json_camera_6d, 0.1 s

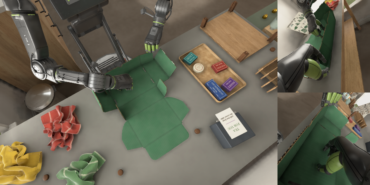R -71 -32 807, 7 39 92, 87 -47 14, 28, tips 16 17 124, 15 79 125, 6 43 75, -10 40 66, -22 40 59. L 68 -230 848, 8 60 79, 51 -71 49, 8, tips 16 -28 123, 16 -60 123, 6 -43 72, -10 -40 65, -21 -39 58. Base. Camera 741, -6 -39 -92
{"right": {"position": [-0.071, -0.032, 0.807], "rotation": [-0.489, -0.790, 0.369, 0.870, -0.474, 0.139], "gripper": 0.028, "thumb": [0.016, 0.017, 0.124], "index": [0.015, 0.079, 0.125], "middle": [0.006, 0.043, 0.075], "ring": [-0.010, 0.040, 0.066], "little": [-0.022, 0.040, 0.059]}, "left": {"position": [0.068, -0.230, 0.848], "rotation": [-0.858, -0.363, 0.364, 0.507, -0.711, 0.487], "gripper": 0.008, "thumb": [0.016, -0.028, 0.123], "index": [0.016, -0.060, 0.123], "middle": [0.006, -0.043, 0.072], "ring": [-0.010, -0.040, 0.065], "little": [-0.021, -0.039, 0.058]}, "base": [0.000, 0.000, 0.000]}

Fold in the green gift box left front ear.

{"right": {"position": [-0.074, -0.026, 0.819], "rotation": [-0.487, -0.794, 0.362, 0.872, -0.467, 0.148], "gripper": 0.030, "thumb": [0.015, 0.014, 0.125], "index": [0.015, 0.078, 0.125], "middle": [0.006, 0.043, 0.075], "ring": [-0.010, 0.040, 0.066], "little": [-0.021, 0.040, 0.059]}, "left": {"position": [0.071, -0.219, 0.836], "rotation": [-0.916, -0.247, 0.317, 0.385, -0.763, 0.519], "gripper": 0.011, "thumb": [0.016, -0.024, 0.124], "index": [0.015, -0.068, 0.125], "middle": [0.006, -0.043, 0.073], "ring": [-0.010, -0.040, 0.066], "little": [-0.021, -0.039, 0.059]}, "base": [0.000, 0.000, 0.000]}
